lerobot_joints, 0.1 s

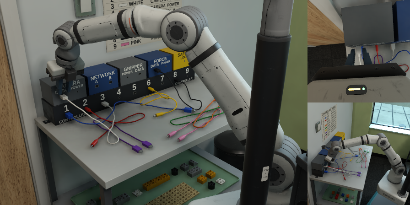R joints -46 33 70 -13 54 30, 581 480 138, 40 16 -90, 37 -93 0, 22. Torso joints 287. Camera -541 491 574, 87 -26 -42, -29 -96 -2
{"j1.pos": -45.9, "j2.pos": 33.3, "j3.pos": 70.4, "j4.pos": -12.8, "j5.pos": 53.6, "j6.pos": 29.8, "grip.pos": 20, "t1.pos": 286.9}

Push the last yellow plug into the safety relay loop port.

{"j1.pos": -45.1, "j2.pos": 30.3, "j3.pos": 68.7, "j4.pos": -10.6, "j5.pos": 57.6, "j6.pos": 24.8, "grip.pos": 20, "t1.pos": 287.0}
